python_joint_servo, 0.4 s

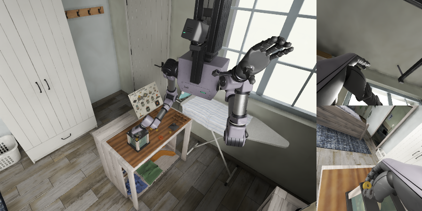R joints -24 6 97 -31 -55 72, 296 -380 175, 0 1 -100, 59 -81 -1, 16, tips 14 30 124, 22 62 125, 5 60 125, -12 41 58, -27 38 53. L joints 65 18 125 150 55 -150, 512 331 1127, 86 44 25, 36 -18 -92, 96, tips 15 12 123, 26 -105 124, 5 -106 125, -16 -106 122, -40 -102 103. Torso joints 760. Base. Camera 1057 333 1322, -67 -43 -61, -55 84 0
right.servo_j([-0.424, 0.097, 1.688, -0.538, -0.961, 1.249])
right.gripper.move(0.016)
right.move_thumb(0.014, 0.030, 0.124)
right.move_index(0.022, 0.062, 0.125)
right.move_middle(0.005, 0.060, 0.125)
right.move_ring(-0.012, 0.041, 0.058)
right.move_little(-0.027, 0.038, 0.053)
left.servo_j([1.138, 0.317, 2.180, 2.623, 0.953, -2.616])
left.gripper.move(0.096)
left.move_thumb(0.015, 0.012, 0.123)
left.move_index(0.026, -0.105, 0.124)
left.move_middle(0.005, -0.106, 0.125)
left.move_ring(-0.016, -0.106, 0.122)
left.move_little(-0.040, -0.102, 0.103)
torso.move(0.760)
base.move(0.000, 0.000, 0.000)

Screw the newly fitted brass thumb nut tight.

right.servo_j([-0.224, 0.011, 1.544, -0.637, -1.430, 1.799])
right.gripper.move(0.001)
right.move_thumb(0.016, 0.047, 0.119)
right.move_index(0.021, 0.054, 0.122)
right.move_middle(0.005, 0.053, 0.122)
right.move_ring(-0.012, 0.042, 0.056)
right.move_little(-0.027, 0.039, 0.051)
left.servo_j([1.138, 0.315, 2.180, 2.621, 0.953, -2.616])
